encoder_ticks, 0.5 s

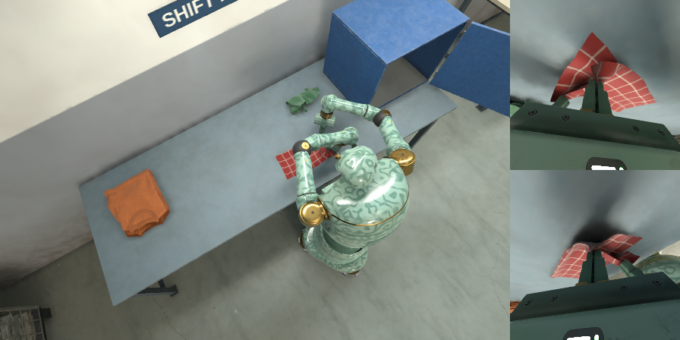R joints 80 31 -67 81 137 -116 -45, 514 -120 70, -32 36 -87, -74 -67 0, 2. L joints 107 -20 -107 84 118 -113 172, 422 -108 66, 34 28 -90, -53 85 6, 2. Torso joints 244. Base. Camera -107 479 1547, 39 -9 -92, -47 -87 -11
2954,2401,1284,2974,3610,725,1536,2,3267,1824,831,3001,3394,761,4006,2,244,0,0,2048

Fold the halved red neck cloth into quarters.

2893,2403,1299,2943,3542,755,1463,0,3206,1788,796,2939,3345,790,3982,17,244,0,0,2048
